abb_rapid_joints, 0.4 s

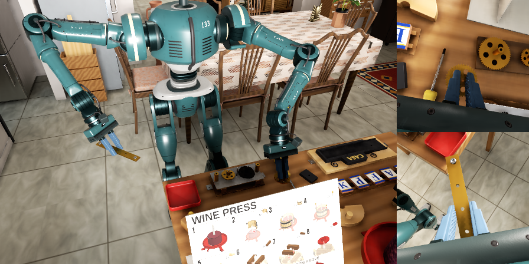R joints 3 105 -42 125 -81 21 -29, 339 -351 147, 35 36 -86, 71 -70 -1, 24. L joints 76 42 -106 90 47 -49 -111, 572 220 76, 51 -1 -86, -1 -100 0, 11. Torso joints 439. Base. Camera 1154 -261 816, -76 21 -61, 28 96 -1
T_ROB_R: MoveAbsJ [3.1,104.9,-41.6,124.7,-80.8,21.4,-28.9], vmax, fine, tool0;
T_ROB_R: g_MoveTo 23.7;
T_ROB_L: MoveAbsJ [75.8,41.9,-106.3,89.7,46.8,-48.8,-110.8], vmax, fine, tool0;
T_ROB_L: g_MoveTo 10.5;
Set_torso [438.5];
Set_base [0.0,0.0,0.0];

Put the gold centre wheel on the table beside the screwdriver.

T_ROB_R: MoveAbsJ [3.1,105.0,-41.7,124.8,-80.7,21.3,-28.9], vmax, fine, tool0;
T_ROB_R: g_MoveTo 0.8;
T_ROB_L: MoveAbsJ [73.5,40.0,-107.9,86.2,44.7,-45.7,-109.1], vmax, fine, tool0;
T_ROB_L: g_MoveTo 0.0;
Set_base [0.1,-0.1,0.0];
